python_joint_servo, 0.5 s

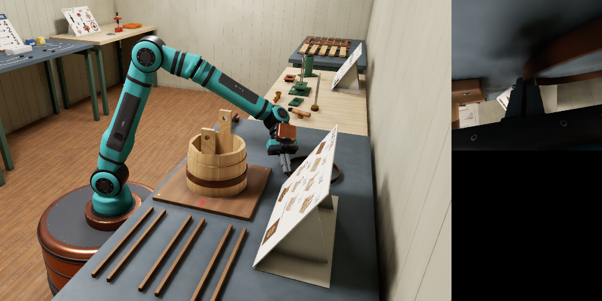R joints -22 17 104 -61 63 109, 825 121 819, 45 -66 -60, 82 57 -1, 4. Base. Camera 1103 -1052 1489, -37 81 -45, 91 42 2
arm.servo_j([-0.385, 0.294, 1.808, -1.070, 1.097, 1.902])
arm.gripper.move(0.004)
base.move(0.000, 0.000, 0.000)

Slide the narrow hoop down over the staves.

arm.servo_j([-0.387, 0.259, 1.768, -1.037, 1.136, 1.831])
arm.gripper.move(0.000)
